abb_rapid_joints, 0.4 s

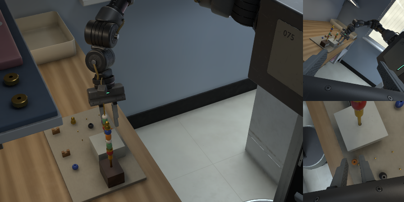R joints 100 64 -124 103 -45 13 -124, 489 -382 57, 11 40 -91, 96 -28 0, 25. L joints 11 53 26 136 -63 40 -79, 352 246 335, 12 -99 -12, -93 -15 34, 110. Torso joints 738. Camera 915 523 972, -41 -65 -64, -84 54 0
T_ROB_R: MoveAbsJ [99.9,63.6,-123.9,102.9,-44.6,13.2,-124.1], vmax, fine, tool0;
T_ROB_R: g_MoveTo 24.5;
T_ROB_L: MoveAbsJ [10.7,52.8,26.2,136.3,-62.6,40.5,-79.2], vmax, fine, tool0;
T_ROB_L: g_MoveTo 110.0;
Set_torso [738.2];

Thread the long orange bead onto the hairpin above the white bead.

T_ROB_R: MoveAbsJ [96.9,63.3,-122.7,101.7,-43.6,12.4,-125.0], vmax, fine, tool0;
T_ROB_L: MoveAbsJ [10.7,52.8,26.1,136.2,-62.6,40.4,-79.3], vmax, fine, tool0;
